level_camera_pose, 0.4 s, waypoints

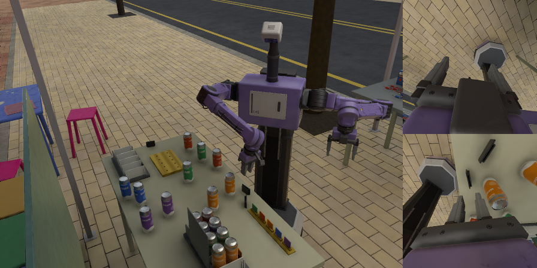R 162 921 1248, -12 98 16, -81 0 -59, 27. L 579 826 1212, 0 100 0, -92 0 40, 94. Base. Camera 1057, -3 49 87, 100 6 0
R540730562488598516419500441027 L645707553500600500408500540094 B500500500

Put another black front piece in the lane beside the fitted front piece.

R540757561489598516419500441027
